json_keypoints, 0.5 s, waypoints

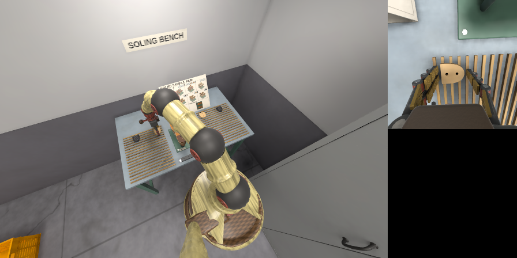R 686 209 20, -1 0 -100, -100 1 1, 74. Base. Camera 44 166 956, 48 -22 -85, -41 -91 0
{"arm": {"points": [686.3, 208.7, 140.1, 732.5, 208.3, 19.9, 638.9, 209.0, 20.4]}, "base": [0.0, 0.0, 0.000]}

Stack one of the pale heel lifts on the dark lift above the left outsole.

{"arm": {"points": [685.9, 209.0, 140.3, 723.0, 208.6, 20.1, 647.4, 209.2, 20.6]}, "base": [0.2, -0.1, 0.000]}
